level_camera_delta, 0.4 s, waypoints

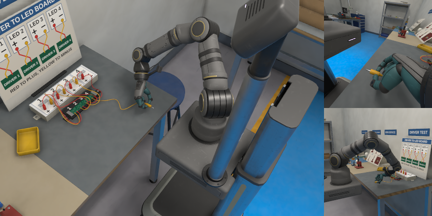R 16 1080 866, 47 82 -33, -58 0 -82, 3, tips 15 27 91, 16 48 92, 5 37 57. Base. Camera 1117, 6 78 62, 100 -7 0

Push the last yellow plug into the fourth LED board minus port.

R448449532521492532497t500503499i500497499m500500499 B500500500
